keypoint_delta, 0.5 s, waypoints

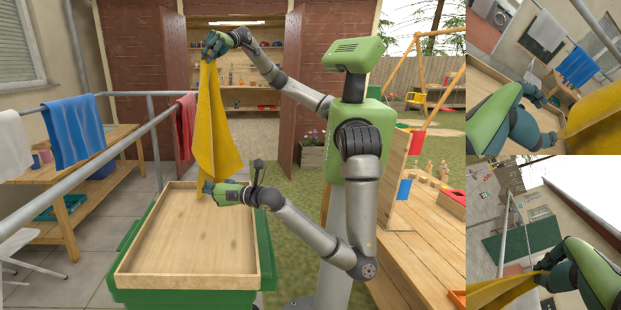R -91 -10 934, -68 67 -32, -10 -51 -85, 0, tips 15 35 126, 25 49 125, 4 52 126, -10 43 56, -22 42 50. L -58 393 760, -31 20 93, 95 1 32, 52, tips 15 -13 124, 24 -80 125, 6 -80 125, -10 -40 66, -22 -39 59. Camera 1473, 0 36 93, 100 1 0

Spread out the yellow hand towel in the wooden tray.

R503498504499495487510506492t502526491i496489496m501489495r500500500l500500500 L500500500504500501495500498t500500500i500499500m500499500r500500499l501500500
